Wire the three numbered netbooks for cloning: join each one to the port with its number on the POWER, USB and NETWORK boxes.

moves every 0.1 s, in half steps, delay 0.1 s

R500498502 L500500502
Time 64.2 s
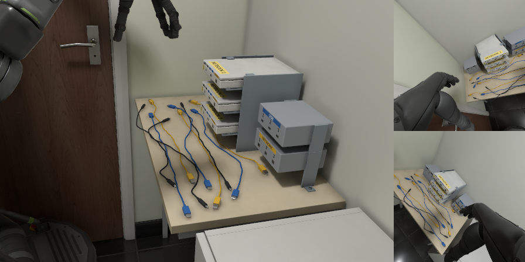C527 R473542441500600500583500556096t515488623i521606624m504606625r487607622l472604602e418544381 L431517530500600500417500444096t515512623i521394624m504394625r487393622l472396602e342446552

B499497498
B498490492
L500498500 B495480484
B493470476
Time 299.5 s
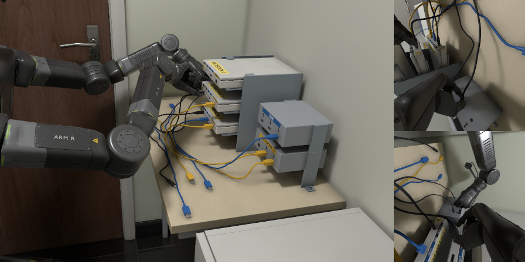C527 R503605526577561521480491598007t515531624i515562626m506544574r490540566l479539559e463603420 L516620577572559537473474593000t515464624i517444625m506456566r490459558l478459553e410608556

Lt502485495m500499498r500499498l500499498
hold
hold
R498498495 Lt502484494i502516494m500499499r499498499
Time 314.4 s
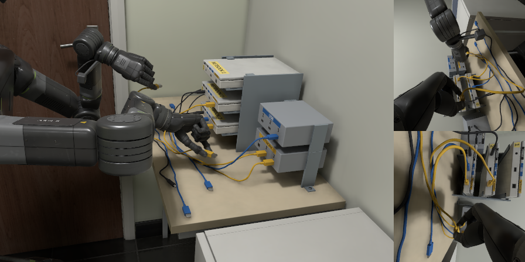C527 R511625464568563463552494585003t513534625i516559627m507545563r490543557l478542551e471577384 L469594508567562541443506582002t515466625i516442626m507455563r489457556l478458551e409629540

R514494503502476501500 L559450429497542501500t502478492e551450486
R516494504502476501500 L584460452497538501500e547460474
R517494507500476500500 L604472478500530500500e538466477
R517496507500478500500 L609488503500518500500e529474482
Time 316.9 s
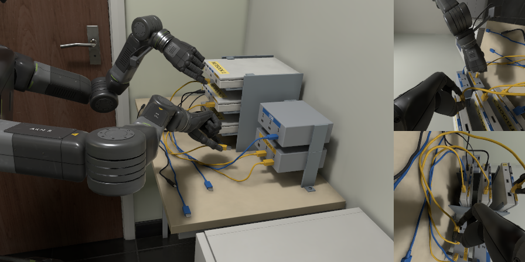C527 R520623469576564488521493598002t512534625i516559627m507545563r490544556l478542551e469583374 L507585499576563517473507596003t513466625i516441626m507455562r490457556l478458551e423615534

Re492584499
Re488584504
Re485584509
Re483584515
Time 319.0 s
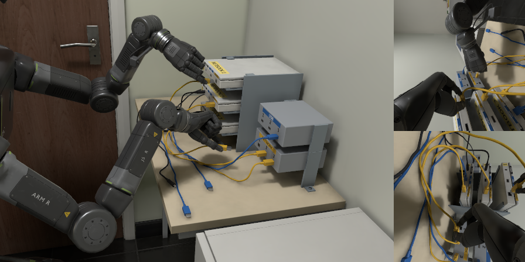C527 R520623469576564488521493598002t512534625i516559627m507545563r490544556l478542551e447639400 L506585499576563517473507596003t513466625i516441626m507455562r490457556l478458551e423615534

R534500505500466500500t503514496i502486495e535466456
R543502507500454500500
R545500506500450500500t503516495i503484494
R545498507502454501500t503518494i503482494
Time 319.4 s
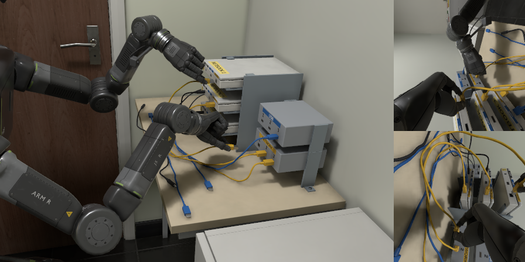C527 R527624471577564506496494600002t513534625i516558626m507545563r490544556l478542551e454632392 L506585499576563517473507596003t513466625i516441626m507455562r490457556l478458551e423615534

R544498509502466501500t503520493i503481493
R544498509502478501500t504522492i503479491
R533498509t504520493i504480492
R519498506500496500500t503513496i502487495
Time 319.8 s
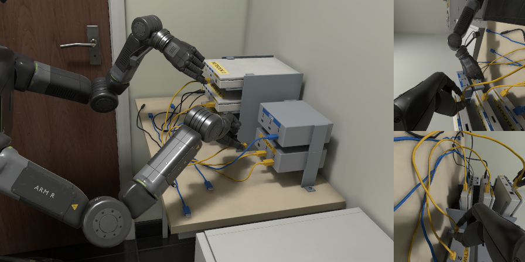C527 R537624474573564523475493597002t512535625i516558626m507545563r490544556l478542551e459625393 L506585499576563517473507596003t513466625i516441626m507455562r490457556l478458551e423615534

R507498503t503512497i502488496
R502498501
hold
Rt503513496 L498498499
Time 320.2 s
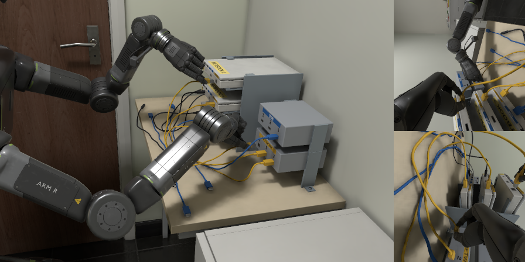C527 R539625474573564524474493596003t512534625i516559626m507545563r490544556l478542551e459624394 L506585499576563517473507596003t513466625i516441626m507455562r490457556l478458551e423615534

hold
hold
R502500501504502500500 L500500500496500498500
R504500500506504500500 L504500500495500496500
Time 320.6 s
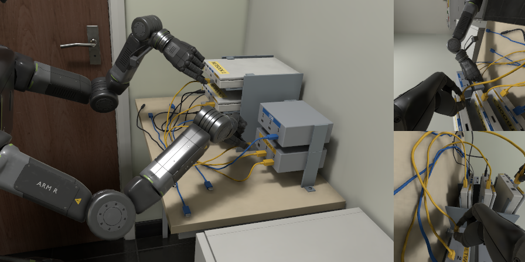C527 R539624474573564524475493596002t512534625i516559626m507545563r490544556l478542551e459624394 L506585499576563517473507596003t513466625i516441626m507455562r490457556l478458551e423615534

R504502500506504500500 L504500500495500496500t501488496i501512496
R504498502504504500500 L504496500
R502498501 L504496502
R504496502 L506496502e501490509
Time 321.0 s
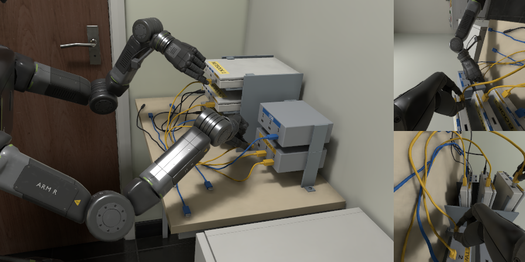C527 R540625475573563524477490597002t512534625i516559626m507545563r490544556l478542551e458625394 L508586499577562515473511596003t512466625i516441626m507455562r490457556l478458551e423616534

R504498500 L506498502
R506498502 L507500503
R506498500 L506500502
R508498501 L506500502t502487496i502513495
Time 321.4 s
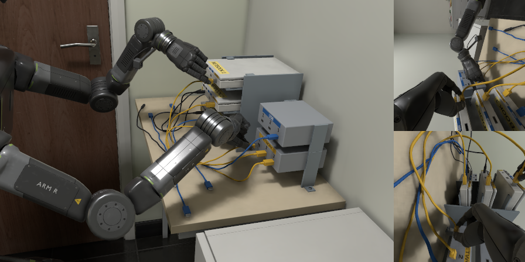C527 R541625475573563524477489597002t512534625i516559626m507545563r490544556l478542551e459624395 L509586500577562515473511596003t513466624i516441626m507455562r490457556l478458551e423615535

R509498499 Lt503485495i503515494
L504500502t503482494i503517494
R504498500t503515495i502486495 Lt502480493i503518493
Rt503517495i503484495 Lt502478492i503520492
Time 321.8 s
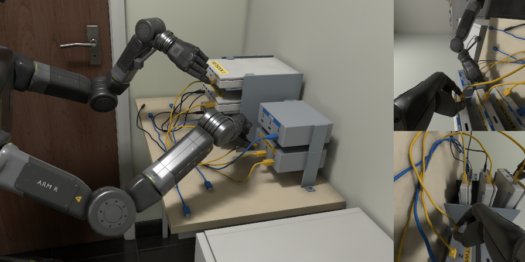C527 R542625475573563524477489597002t513534625i516559626m507545563r490544556l478542551e459623396 L510586500577562515473511596002t513465624i516441626m507455562r490457556l478458551e423615535

Rt503519494i503482494 Lt503476491i504523490
R503498499t503521492i503480492
Rt503523492i503477491 Lt503477491
Rt504525490i505475489 Li504522491
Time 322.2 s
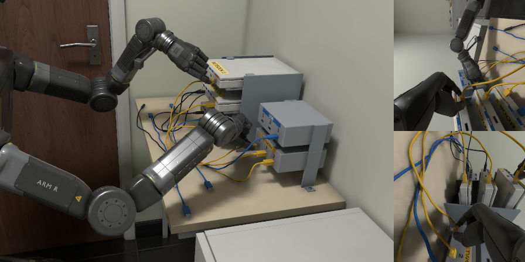C527 R542625475573564524477489597002t513535625i516559626m507545563r490544556l478542551e459623396 L510586500577562515473511596002t513465624i516442626m507455562r490457556l478458551e423615535

Ri504476490
Rt503524491
R503498499t504528489i504473488 L504500502t504474490i504525489
R504498500t504528488i503472487 L504502502t504473489i504526488
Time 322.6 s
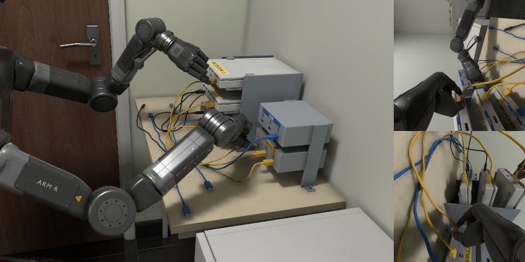C527 R543625475573563524477489597001t513535625i518558627m507545563r490544556l478542551e459623396 L510586500577561515473511596002t513465624i517442626m507455562r490457556l478458551e423615535

R508496501 L508502501
R514496502i504472487 L512504503
R518498503 L517502507
R521502502 L520504508
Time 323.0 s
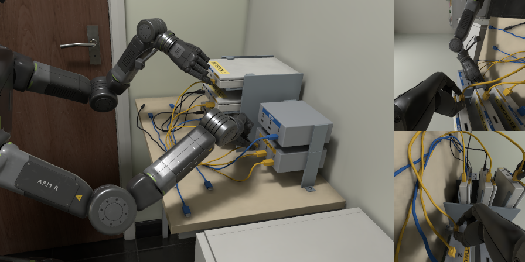C527 R544625475573564524477489597001t513536625i517558626m507545563r490544556l478542551e460622397 L511586500577562515473511596002t513465624i516442626m507455562r490457556l478458551e423615535

R523502501 L522504509
R524502499 L522506509
R520500499 L518506509
hold
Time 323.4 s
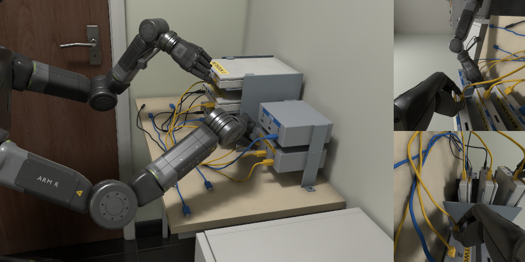C527 R545625476573564525477489597001t514536625i516558626m507545563r490544556l478542551e461621398 L512586501578561514474511596002t513465624i516442626m507455562r490457556l478458551e424614534

hold
R518502499
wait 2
R509500499t501515496i502485495 L508502506t502486495i502514495
R500498500t499500500i500499500 L500498504t499500500i500501500
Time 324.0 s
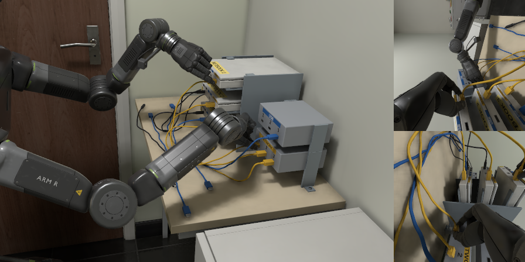C527 R545625476573564524477489597002t514535625i516558626m507545563r490544556l478542551e461621398 L512586501578561514474511596002t514465624i516442626m507455562r490457556l478458551e424614535

R498496499t500499500i500501500 L498496504t500501500i500499500
R498496499t501499500i500502500 Lt500502500i500499500
Rt501499499i500502499 L497496501t500502500i500499500
R493494497t501498499i500502499 L492494499t500503500i500499499
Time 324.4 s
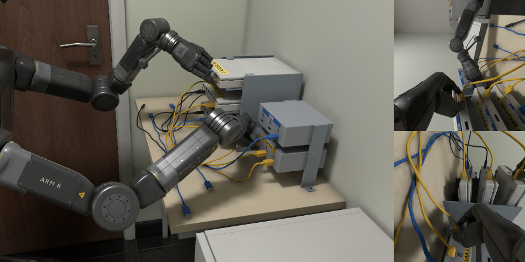C527 R545625476573564524477489597005t514533625i516561626m507545563r490544556l478542551e461621397 L513586501577562515473511596006t513467624i515438626m507455562r490457556l478458551e424614535

R486488497t500493499i499507499m500498503r500498503l501499503 L482488501t501505500i500495499m500501504r500502504l501502502
R477482493t500494500i499506500m500499504r500499503 L473482508500498500500i499495499r500501504l500501503
R461472484500506500500t500497500i499503500m500499508r500498506l501498506 L459484537500492500500i499496499m499501508r500502507l501502506
R448468474500512500500m500501505r500499503l500499503 L451494566500484500500t501501500m499500505
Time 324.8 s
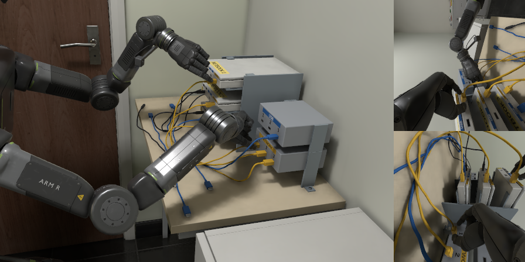C527 R541622474574563523479489597013t515527624i515567626m507544567r490542559l478540554e460623394 L508583504577561517471511595013t514472624i515432625m507456567r490459560l478460554e422614538

R446474474498524499500m500500503 L452512586499472502500r500500504l500500503
R454486479498536499500m500500502r500500502l500500502 L458526587501462503500t500501500i500501500m500500502r500500502l500500502
R462496482498544499500r500500503 L465534581502454501500t500501500m500500502r500500502e458536524
R468500483500546500500m500500502r500500502 L468540573502450501500m500500502
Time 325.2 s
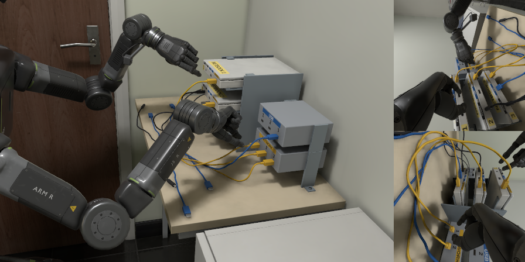C527 R532619469577563506500490600012t515528624i515566626m507543571r490541563l478540557e456629391 L499588522571562535449510585013t515472624i515432625m506456571r490459564l478461558e413620545

R472504484500546500500m499500502r500500502l501500502 L471540566500448500500m500500502l501500501
R475506483500546500500m499500502e489512517 L474540563500448500500m500500502r500501501
R474506485498546499500m500500502e497502512 L477540557502448501500m500500502
R476506484498546499500r500499501e504492510 L477542556502448501500m500500502
